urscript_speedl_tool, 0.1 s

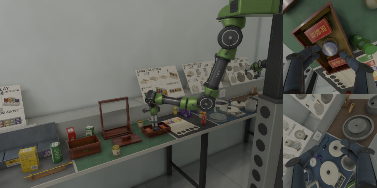R 943 353 1692, 1 71 71, 86 35 -37, 54, tips 0 -36 145, 12 35 146, -12 35 146. L 78 602 1282, 8 100 -6, 17 5 98, 51, tips 0 34 145, 12 -33 147, -12 -34 147. Base. Camera 664, -1 27 96, 100 4 0

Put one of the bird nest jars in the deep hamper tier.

speedl(in_tool([0.000, 0.000, 0.000, 0.00, 0.00, 0.00]), a=5) # right
rq_move(144) # right
set_thumb([0.000, 0.000, 0.000]) # right
set_index([0.000, 0.000, 0.000]) # right
set_middle([0.000, 0.000, 0.000]) # right
speedl(in_tool([-0.128, 0.078, -0.135, 0.00, 0.00, 0.00]), a=5) # left
rq_move(152) # left
set_thumb([0.000, 0.000, 0.000]) # left
set_index([0.000, 0.000, 0.000]) # left
set_middle([0.000, 0.000, 0.000]) # left
set_base([0.000, 0.000, 0.00])
